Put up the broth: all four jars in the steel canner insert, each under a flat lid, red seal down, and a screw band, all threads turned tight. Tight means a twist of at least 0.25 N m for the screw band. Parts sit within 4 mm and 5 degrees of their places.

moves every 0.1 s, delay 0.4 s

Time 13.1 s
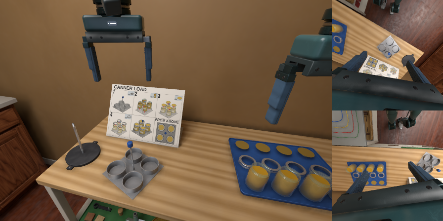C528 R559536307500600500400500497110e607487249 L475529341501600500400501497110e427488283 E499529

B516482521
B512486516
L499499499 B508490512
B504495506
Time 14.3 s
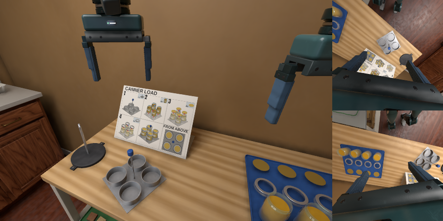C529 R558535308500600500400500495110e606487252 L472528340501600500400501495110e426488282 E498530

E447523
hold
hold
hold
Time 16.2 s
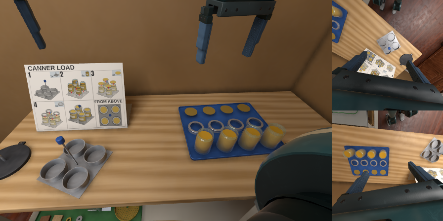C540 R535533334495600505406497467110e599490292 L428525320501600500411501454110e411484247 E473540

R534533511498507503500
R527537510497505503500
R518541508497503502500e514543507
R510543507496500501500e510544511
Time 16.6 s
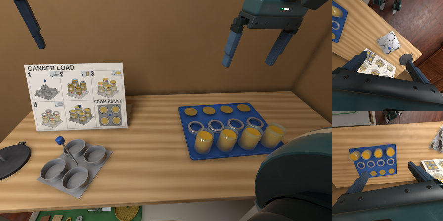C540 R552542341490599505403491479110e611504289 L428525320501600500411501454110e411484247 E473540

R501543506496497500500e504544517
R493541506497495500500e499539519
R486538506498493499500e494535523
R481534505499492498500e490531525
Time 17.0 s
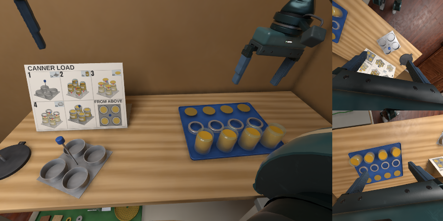C540 R560559345486599501402486484110e617522291 L428525320501600500411501454110e411484247 E473540

R477529504499491497500e487528525
R476524504500490496500e485522524 Le499499500
R476520504502490496500e484516523
R477515504503491496500e484512521
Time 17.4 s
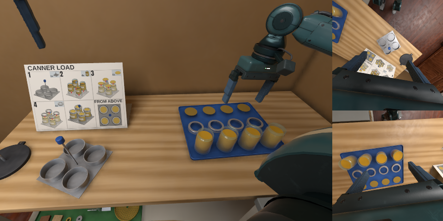C540 R554575347488599496404487475110e615537300 L428524320501600500411501454110e411484247 E473540

R480512503502492496500e486508518
R483508503502493496500e488504515
R486506502502494497500
R490504501502495498500
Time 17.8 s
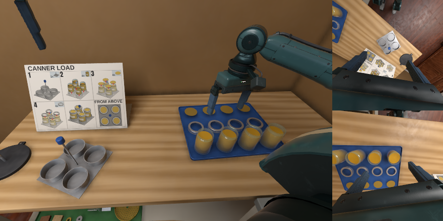C540 R544584349494600497408493461110e609546310 L428525320501600500411501454110e411484247 E473540

R494503501501497499500
hold
hold
R500500500500500500500
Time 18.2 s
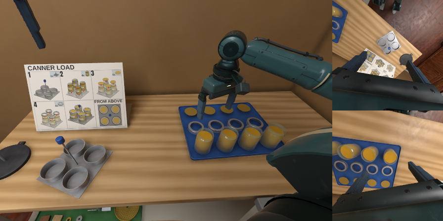C540 R538586350499600499412499453110e604547315 L428524320501600500411501454110e411484247 E473540

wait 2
L500501501
L502504504501499499500
L505509510502499498500
L509515516503498497500
R500500500 L512521522504497495500
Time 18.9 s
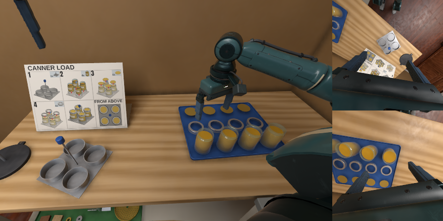C540 R538586350500600500412500452110e603548316 L428525320501600500411501454110e411484247 E473540

L516527528506496493500
L521532532507495492500
L525537535507494490500
L530540538508493488500
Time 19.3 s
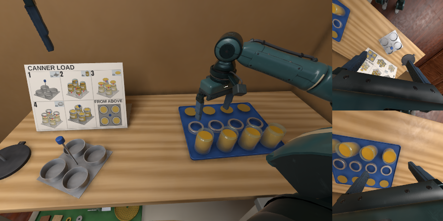C540 R538586350500600500412500452110e603548316 L431529325504600504413505451110e411487251 E473540

L535543539509491486500
L540545539509490483500
L544547539509489481500
L547546538508487479500
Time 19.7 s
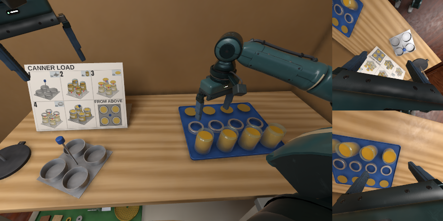C540 R538586350500600500412500452110e603548316 L440544339516598514419521446110e410495260 E473540

L551545534507486476500
L553543531507485474500
L552540527506483473500
L552535523504482471500
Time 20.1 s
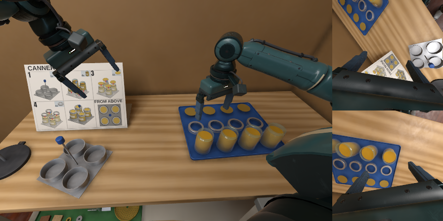C540 R538586350500600500412500452110e603548316 L457563355536589529436546439110e411509270 E473540

L549531519503482470500e508553513
L545528515502481469500e509553509
L541524511500480468500e512549505
L536521508499480468500
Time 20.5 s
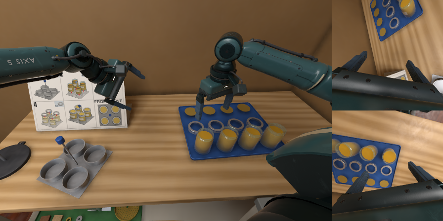C540 R538586350500600500412500452110e603548316 L479580368557568547473569433110e414528278 E473540

L529517505499480469500
L523517501498479470500e516544497
L518515498497480471500e517537496
L513513496497481473500e518537494
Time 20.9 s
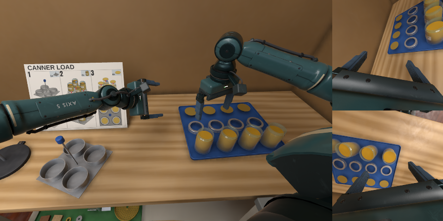C540 R538586350500600500412500452110e603547316 L497592374565539565525570433110e419550281 E473540

L507513495497482475500e517535491
L504512493498483477500e516530491
L501512492498485479500e515526491
L500511491498486482500e514523491
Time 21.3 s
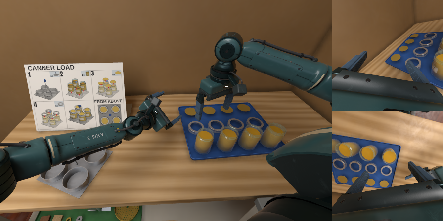C540 R538586350500600500412500452110e603547316 L506598374555515582569547445110e426567279 E473540

L499509492498488485500e512519491
L499509492498490488500e510515493
L498507494499492491500
L499505495499494494500
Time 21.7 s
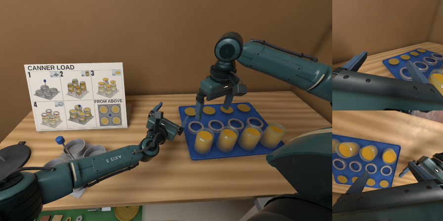C540 R538586350500600500412500452110e603548316 L508604371537503593591519464110e433579275 E473540

L499502497499497496500
hold
hold
hold
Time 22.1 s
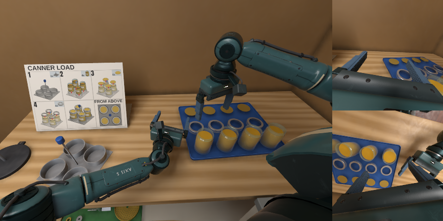C540 R538586350500600500412500452110e603548316 L507607368523500597597502477110e436584272 E473540

hold
R501510500500487500470
R501520500500472499500
R501527500500463499500
R501529500500460500500
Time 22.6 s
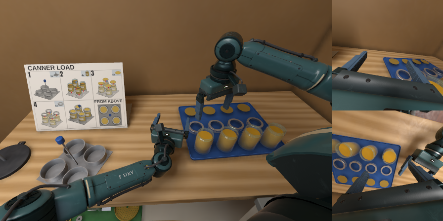C540 R538586350500600500412500452110e603548316 L507608368522500598598500478110e436584272 E473540

R501529500500467501500
R501527500500477500500
R501517500500488500500
R500506500
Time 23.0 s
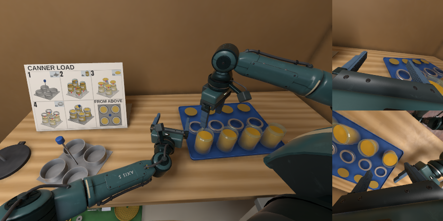C540 R538596350501600500445500416081e604549315 L507608368522500598598500478110e436584272 E473540

hold
hold
hold
hold
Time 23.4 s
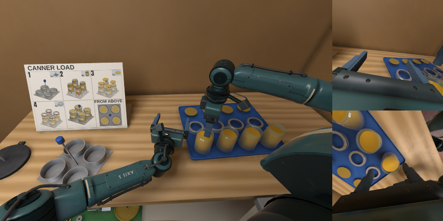C540 R538604350500600500464500407080e604551314 L507608368522500598598500478110e436584272 E473540

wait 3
R496509497
R493519495
R494521496
R497517499e498501502
R500514500
R500510500
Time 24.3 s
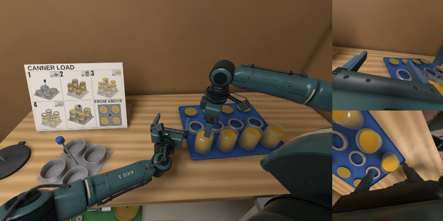C540 R537606349500600500464500407080e604552315 L507608368522500598598500478110e436584272 E473540

R500506499
hold
hold
hold
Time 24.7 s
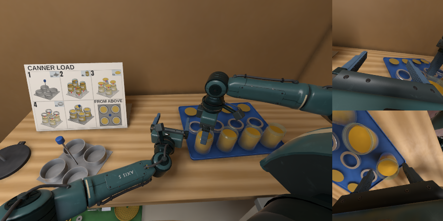C540 R536613349500600500464500407080e603553315 L507607368522500598598500478110e436584272 E473540

R500500500500500500460
R500500500500500500460
R500500500500500500460
R500500500500500500460
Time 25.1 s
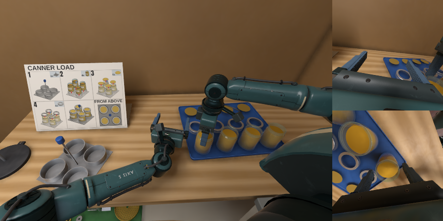C540 R536614349500600500464500407080e603553315 L507607368522500598598500478110e436584272 E473540

R500500500500500500490
R500500500500500500490
R500500500500500500490
hold
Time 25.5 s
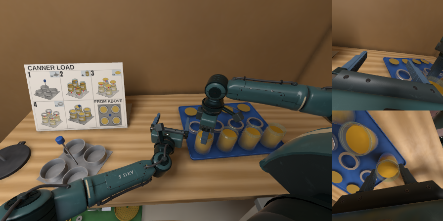C540 R536614349500600500464500407061e603553315 L507607368522500598598500478110e436584272 E473540

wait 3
R500484500500498500500
R500466501500494500500
R499452501500482500500
R498448500500469501500
R495449502500462501500
R491454504500459500500
R482463508499458500500
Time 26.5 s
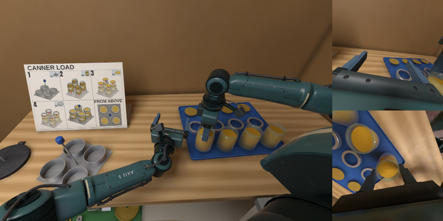C540 R536605349500600500471500404061e603550315 L507608368522500598598500478110e436584272 E473540

R473471511499459501500
R465482514500459501500e468495525
R460491516500459501500e466489524
R457498518500460501500e462489523
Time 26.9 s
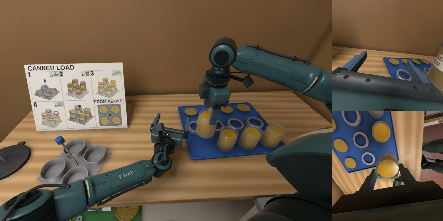C540 R533585350501600500527500404061e598548320 L507607368522500598598500478110e436584272 E473540

R457504518500464501500e461496520
R466511514501475501500 L500501500
R478514509501486500500
R490510504500494500500
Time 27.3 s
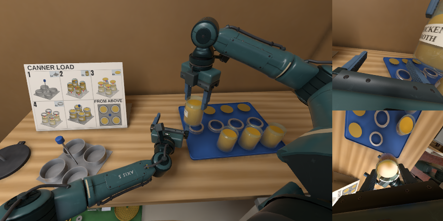C540 R518578356500600499577499436061e583546331 L507607368522500598598500478110e436584272 E473540

hold
hold
hold
hold
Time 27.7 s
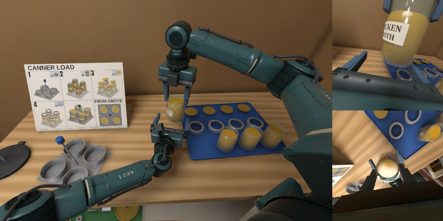C540 R506583361501600500593499464061e574547335 L507608368522500598598500478110e436584272 E473540

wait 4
R497510500
R494521499
R495526499
R498523499
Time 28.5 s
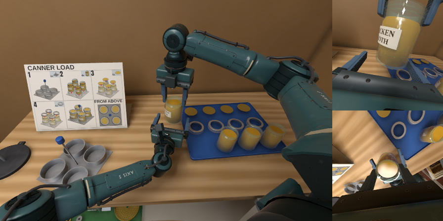C540 R505583361500600500593500464061e574547335 L507608368522500598598500478110e436584272 E473540

R500518500
R501514500
R500510500
R500508499
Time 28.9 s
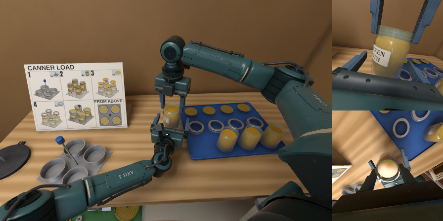C540 R503593361500600500593500464061e573551334 L507608368522500598598500478110e436584272 E473540

hold
R500500500
hold
hold
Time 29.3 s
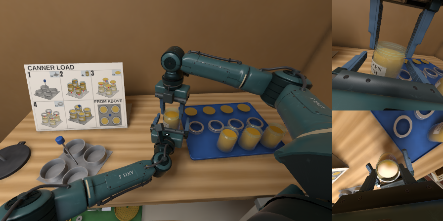C540 R503599361500600500593500464061e574553334 L507608368522500598598500478110e436584272 E473540

L500500500500500500460
L500500500500500500460
L500500500500500500460
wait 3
L500499499500500500460
L500499499500500500460
L499500500500500500460
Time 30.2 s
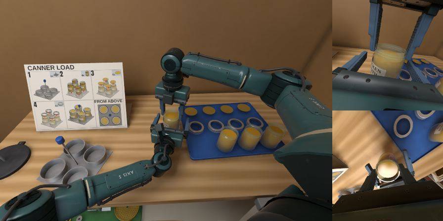C540 R503599361500600500593500464061e574554334 L507608368522500598598500478110e436584272 E473540

L500500500500500500460
L500500500500500500460
L501500499500500500490
L501500500501500500490
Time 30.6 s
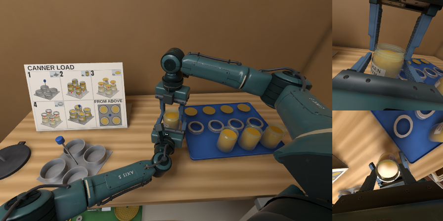C540 R503599361500600500593500464061e574554334 L507608368522500598598500478077e436584272 E473540

L501500500501500500490
R499499499500501501500 L501500499500500500500
hold
hold
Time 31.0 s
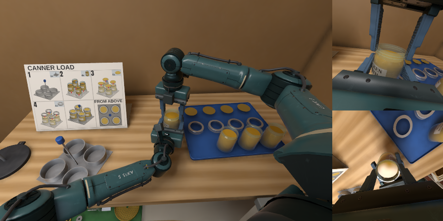C540 R504599361500600500593500464061e574554334 L507608368522500598598500478067e436584272 E473540

hold
hold
R499500500500500501517
hold
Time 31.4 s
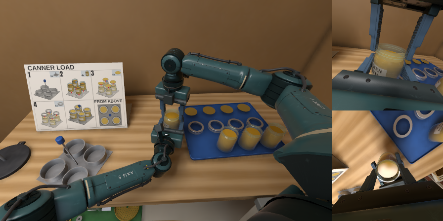C540 R504599361500600500593500464061e574554334 L507608368522500598598500478067e436584272 E473540

L501499500
R500500500
hold
hold
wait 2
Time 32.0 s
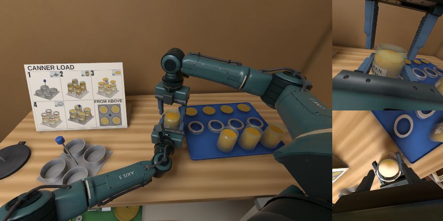C540 R503599361499600500593500464078e574554334 L507608368522500598598500478067e436585272 E473540

R500484500500500499500
R503471502
R515480512502500499500
R530500523503500499500
R537514530504500498500e520498492
R539518532505500498500e520499491
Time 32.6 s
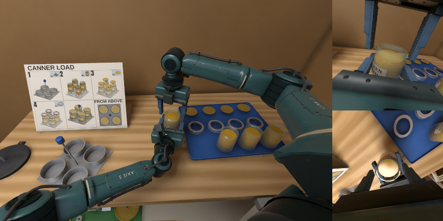C540 R503595361500600500593500464078e573551334 L507608368522500598598500478067e436585272 E473540

R538520531506500497500e518501491
R539521531506500497500
R539521531506500497500
R539521531507500497500
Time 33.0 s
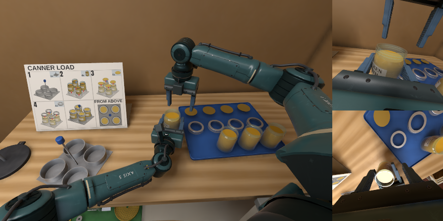C540 R515596371502600505593500464078e581551331 L507608368522500598598500478067e436585272 E473540

R538521531507500498500
R539521531506500498500
R537521530505500498500
R535522527505500498500
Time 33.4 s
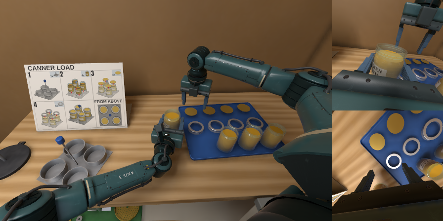C540 R532604385506599513593499464078e587552328 L507608368522500598598500478067e436585272 E473540

R527521521
R518517514502500499500
R508510507
hold
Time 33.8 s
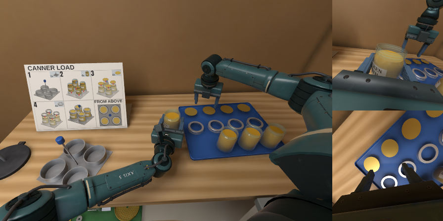C540 R547614398508598521593500464078e589554327 L507608368522500598598500478067e436585272 E473540

R500500500
hold
hold
hold
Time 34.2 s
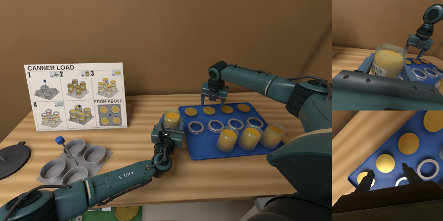C540 R554620404509597523593500464078e588556327 L507608368522500598598500478067e437585272 E473540

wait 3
R498510503
R497520507
R497523507
R499519505
R501514503
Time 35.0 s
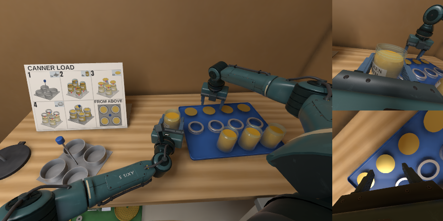C540 R553621404509597523593500464078e587557327 L507608368522500598598500478067e436585272 E473540

R501510502
R500505501
hold
hold
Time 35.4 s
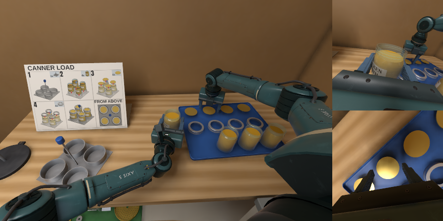C540 R553630407509597523593500464078e582560329 L507608368522500598598500478067e437585272 E473540

R501500500500500500481
hold
hold
R499499500
hold
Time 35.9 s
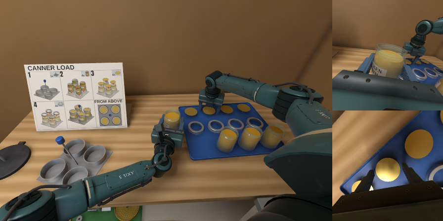C540 R553631407509597523593500464078e582561329 L507608368522500598598500478067e437585272 E473540

hold
R500500500500500500495
hold
hold
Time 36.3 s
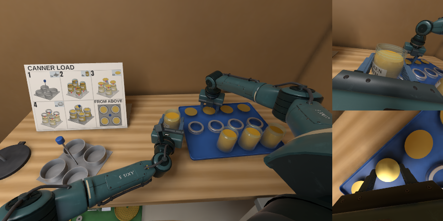C540 R553631407509597523593500464064e582561329 L507608368522500598598500478067e437585272 E473540

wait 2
R500484500500497500500e506490499
R499469498500494501500e512485498
R495462487500488501500e522482492
R490464475500482500500
R488468465500478500500
R486473460499475500500
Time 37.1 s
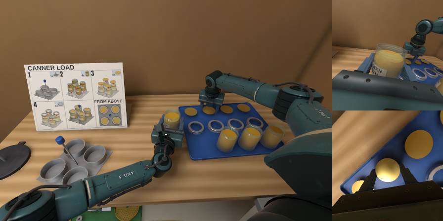C540 R553627407508597523594500466064e584558328 L507608368522500598598500478067e437585272 E473540

R483476457499473500500
R480477458499472501500
R476477460499471501500
R472477462499470500500
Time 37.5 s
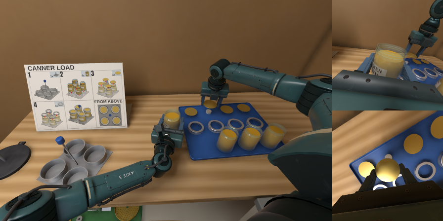C540 R549613395502597526600500493064e597551321 L507608368522500598598500478067e437585272 E473540

R467477466499470500500
R463477471499471500500
R459478475499472501500
R457479478499474501500
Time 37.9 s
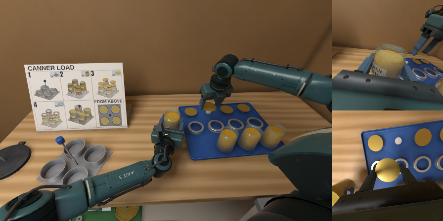C540 R541603378492597524594500534064e604547316 L507608368522500598598500478067e437585272 E473540

R456483479500477500500e480500518
R457488481500480500500e477499519
R468500486500486500500
R480510491500493501500
